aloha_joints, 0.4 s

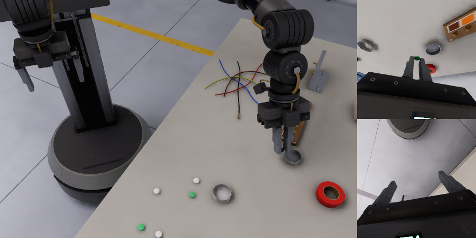R joints 118 1 -107 102 -67 24 -168, 457 -4 185, 0 0 -100, 0 100 0, 110. L joints 85 40 -86 41 -63 -2 88, 732 496 71, 42 -2 -91, 3 100 0, 14. Torso joints 727. Camera 1111 126 716, -63 18 -75, 28 96 -1
[1.492, 0.690, -1.499, 0.710, -1.108, -0.041, 1.537, 0.13, 2.062, 0.011, -1.871, 1.786, -1.177, 0.418, -2.929, 1.00, 0.727]

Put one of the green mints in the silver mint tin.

[1.518, 0.564, -1.723, 0.333, -1.033, 0.230, 1.438, 0.10, 2.066, 0.010, -1.869, 1.786, -1.178, 0.422, -2.928, 1.00, 0.726]
